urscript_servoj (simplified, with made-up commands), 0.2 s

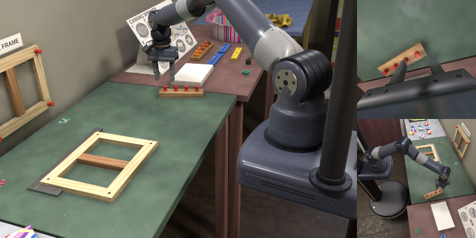R joints 22 64 46 0 70 58, 632 -237 75, -1 0 -100, 99 17 -1, 53. Torso joints 541. Base. Camera -142 884 615, 48 -74 -47, -85 -52 -5
servoj([0.3914, 1.1196, 0.8055, -0.0049, 1.2224, 1.0083])
rq_move(132)
set_torso([0.541])
set_base([0.000, 0.000, 0.0000])

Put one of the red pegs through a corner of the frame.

servoj([0.3909, 1.1273, 0.8125, -0.0053, 1.2002, 1.0091])
rq_move(181)
set_base([0.000, 0.000, -0.0002])
